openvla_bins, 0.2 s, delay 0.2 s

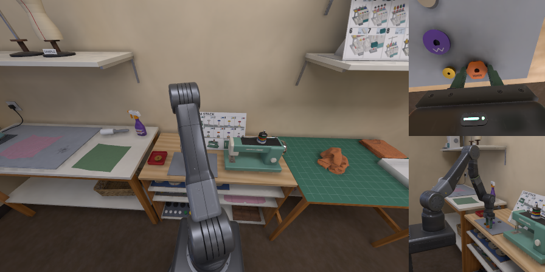R -39 232 928, 0 79 61, 100 4 -5, 48. Base. Camera 776, 0 -79 -62

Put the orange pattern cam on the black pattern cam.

128 115 118 128 128 128 89 128 128 128
